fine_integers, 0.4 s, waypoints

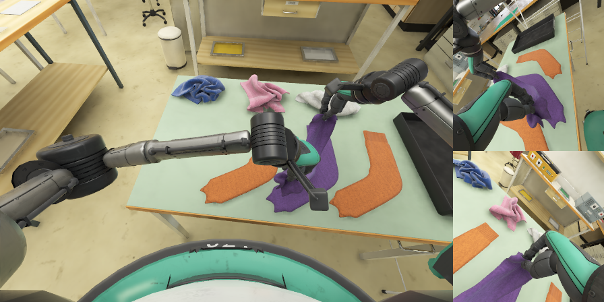R 493 -294 955, 0 0 -100, 100 5 0, 0, tips 16 36 124, 21 49 125, 8 50 125, -12 47 122, -28 49 109. L 290 -158 952, -1 1 -100, -46 89 1, 0, tips 17 -44 125, 23 -56 126, 9 -53 127, -12 -47 121, -27 -49 110. Base. Head 0 54. Camera 93 0 1370, 54 0 -84, 0 -100 0
49291,-29400,95454,-21648,-22733,17,0,1557,3639,12430,2088,4905,12524,820,5000,12511,-1244,4663,12202,-2756,4927,10929,28952,-15846,95171,7454,-30459,-179,0,1701,-4421,12521,2283,-5635,12581,859,-5261,12670,-1243,-4714,12103,-2717,-4931,10952,0,0,0,1,9493

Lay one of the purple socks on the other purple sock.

47793,-37860,94735,-21643,-22719,38,0,2022,7639,10243,1863,2694,11410,506,3912,11860,-1244,4657,12202,-2793,4978,10925,27538,-24123,94561,7465,-30484,-98,0,2078,-8574,10154,1921,-3402,11545,478,-3811,11913,-1240,-4771,12190,-2709,-4928,10952,22,6,0,1,9490
